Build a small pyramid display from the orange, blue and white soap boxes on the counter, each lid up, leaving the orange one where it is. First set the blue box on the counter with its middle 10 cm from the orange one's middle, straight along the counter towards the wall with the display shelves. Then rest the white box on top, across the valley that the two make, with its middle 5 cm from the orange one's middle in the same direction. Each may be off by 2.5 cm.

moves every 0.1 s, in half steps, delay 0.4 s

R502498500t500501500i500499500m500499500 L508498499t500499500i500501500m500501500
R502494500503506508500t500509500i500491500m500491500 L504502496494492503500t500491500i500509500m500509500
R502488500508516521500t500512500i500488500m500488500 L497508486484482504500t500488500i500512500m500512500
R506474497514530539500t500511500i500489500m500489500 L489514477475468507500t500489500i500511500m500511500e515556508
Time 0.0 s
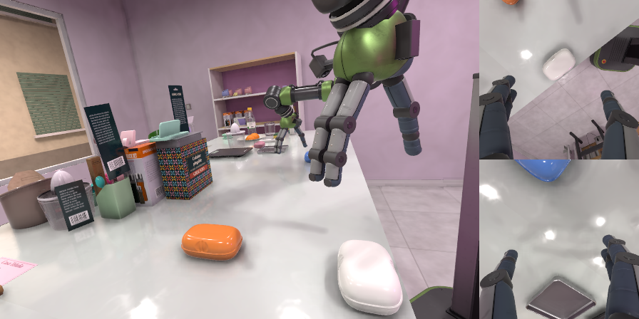C513 R551552511500600500409500458126t500425646i512574647m488574647e612488466 L538517318501600500591499542126t500575645i512426647m488426647e598425330

R510460495518544552500t500510499i500490499m500490499 L489520471467458508500t500489500i500511500m500511500e524574514
R515446488514556559500t500510500i500490500m500490500 L490522467463448510500t500492500i500506500m500506500
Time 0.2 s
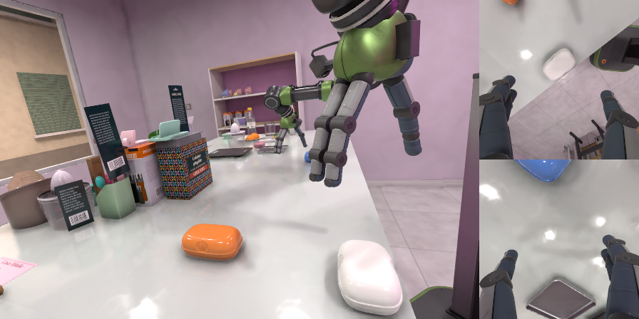C513 R551552511500600500409500458126t500426646i512573647m488573647e612488466 L538517318501600500591499542126t500575646i512427647m488427647e598425330

R522438480509566561500t500514501i500490501m500490501 L492524467461442512500t500486501i500511501m500511501
R527438469500572556500t500502500i500498500m500498500 L495526468459434514500t500498500i500502500m500502500
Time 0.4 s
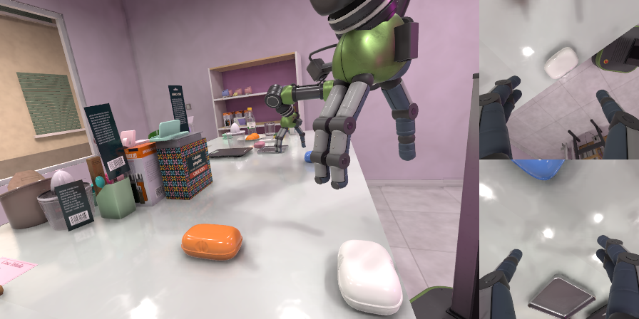C513 R550551511491600504407493465109t500436646i512562647m488562647e617489464 L536519317500600493587504549110t500564646i512437647m488437647e599428331

R532444460491576549500t500511500i500491500m500491500 L495528472460430518500t500498500i500504500m500504500
R535458452482580540500t500528496i500477498m500477498 L498528478462424522500t500482499i500514500m500514500
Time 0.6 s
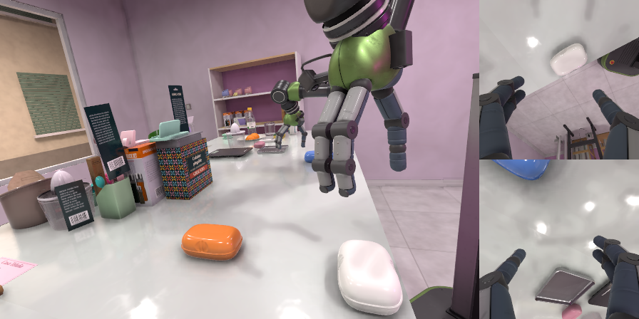C513 R550548511480598509405483474101t500440646i512558647m488558647e620490462 L535520314499599486582509556102t500560646i512441647m488441647e600431331

R539472448475584531500t500509500i500494500m500494500 L502526484465420528500t500499499i500501499m500501499
R540484443468584524500t500491500i500507500m500507500 L505526491469414533500t500483499i500513500m500513500
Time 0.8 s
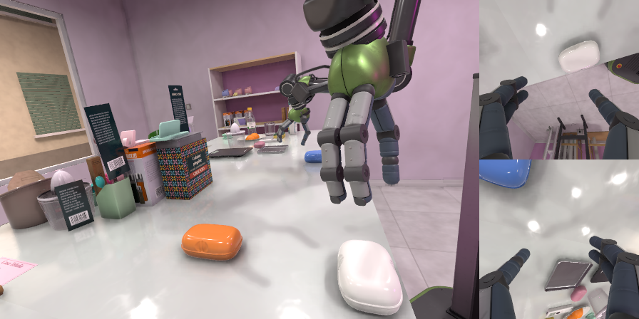C513 R552543509466592517406467491088t500447646i512553647m488553647e628492459 L534522311499597475571518568091t500554646i512446647m488446647e601435332

R542490441464584518500i500514500m500514500 L508528499474412541500t500510499i500494499m500494499
R542494439461584512500 L509528507483412546500
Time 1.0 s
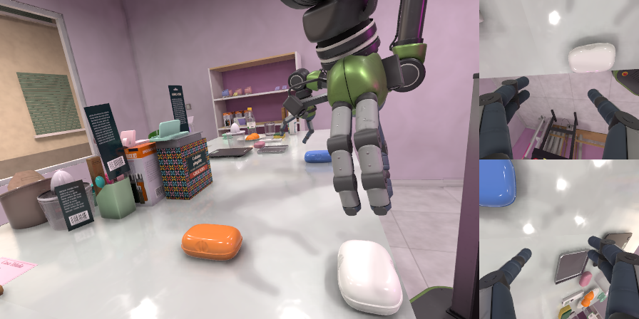C513 R555538505456587524414452518073t500455646i512546647m488546647e639493453 L533525308501592461550533580086t500551646i512449647m488449647e605443334

R543494435459584508500t500495499 L512528515489412551500t500511500
R541496435456584503500 L512528521496414557500
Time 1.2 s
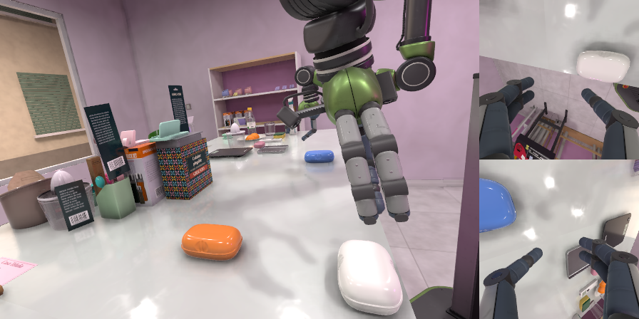C513 R557537502456585527422448535059t500464645i512540647m488540647e641493452 L533527307503589455534541584076t500546646i512453647m488453647e606446335

R540498439456584499500 L515530527503418562500
R536506446455582493500 L516528533509422563500
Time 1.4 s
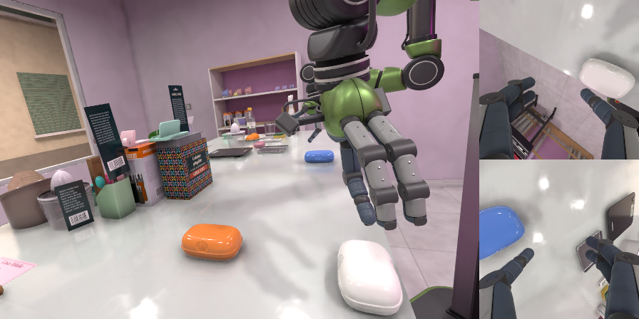C513 R561536496459587529440451562085t500448646i512551647m488551647e647492448 L533530307506586449500551586080t500549646i512452647m488452647e614458338

R533514454455582491500 L516526535515428565500
R526524465456580487500 L516524536521436564500
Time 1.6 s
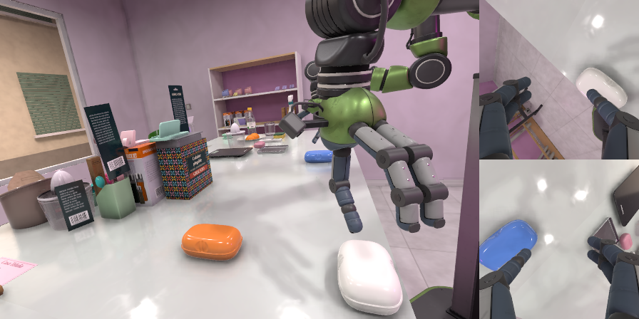C513 R563536492463588528453456576088t500447646i512552647m488552647e649492447 L534532308506585448479552583087t500553646i512449646m488449646e617462339

R519530474458576484500 L518524536523444562500
R514530482464566486500 L518522534524454558500
